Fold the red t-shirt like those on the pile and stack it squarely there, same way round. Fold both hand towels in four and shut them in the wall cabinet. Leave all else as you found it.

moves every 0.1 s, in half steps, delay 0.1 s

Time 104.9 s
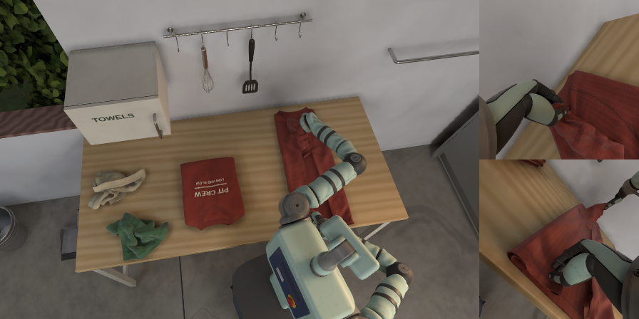C562 R586877368500600500484500599006t512530604i518549605m503549605e646816300 L579848485500600500499500400000t513462601i517451605m503453603e612788400

L462466487
Rt500498501 L460474489
Ri500501501 L460482489
Rt501502500i500499500m500499500 L458486488
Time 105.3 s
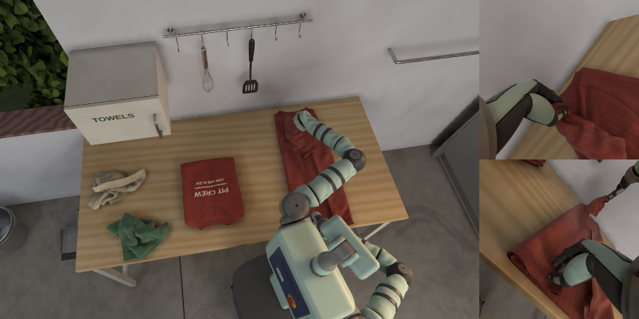C562 R586877368500600500484500599008t512529605i518551605m503549605e646816300 L571843483500600500499500400000t513462601i517451605m503453603e610784402

Rt501508497i499495498m500497499 L458486488
Rt501510497i499494498m500496499 L458486488
Rt501506498i499496499m500498499 L458486488
Rt500501500i500499500 L458488488
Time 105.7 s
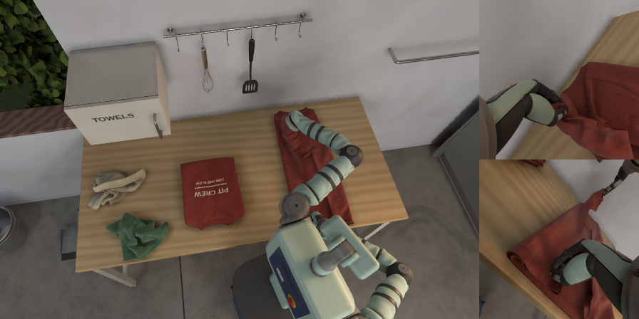C562 R586877368500600500484500599000t513536602i517546604m503546604e646816300 L563841481500600500499500400000t513462601i517451605m503453603e608782405

Rt500498501i500501501m500501501 L458488488
Rt500497501i500502501 L462494490
L467500491
L469504490
